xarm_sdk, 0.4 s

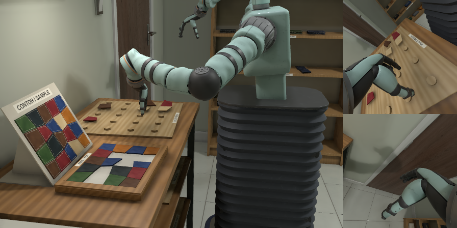R 361 -376 275, 0 0 -100, 91 -42 0, 81, tips 13 -10 103, 18 89 104, 3 90 105. L 430 255 81, -4 8 -100, -14 99 9, 40, tips 13 -4 105, 13 -75 106, 5 -37 62. Base. Camera 89 1537 486, 18 -94 -30, -98 -18 0
right.set_servo_cartesian([360.7, -376.0, 274.6, 179.9, -0.1, 65.1])
right.set_gripper_position(850)
right.move_thumb(12.6, -10.4, 103.3)
right.move_index(17.8, 89.0, 104.3)
right.move_middle(3.4, 89.6, 105.3)
left.set_servo_cartesian([430.2, 255.4, 81.3, 175.1, -1.8, -172.0])
left.set_gripper_position(419)
left.move_thumb(12.9, -3.5, 104.5)
left.move_index(12.9, -75.1, 105.8)
left.move_middle(5.4, -36.6, 62.5)
base.move(0.0, 0.0, 0.0)

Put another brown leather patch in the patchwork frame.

right.set_servo_cartesian([360.7, -376.2, 274.5, 180.0, -0.2, 65.1])
left.set_servo_cartesian([453.4, 140.7, 79.4, 175.3, 4.0, -197.2])
left.set_gripper_position(420)
left.move_thumb(13.0, -3.2, 104.5)
left.move_index(13.0, -75.3, 105.8)
left.move_middle(5.4, -36.7, 61.9)
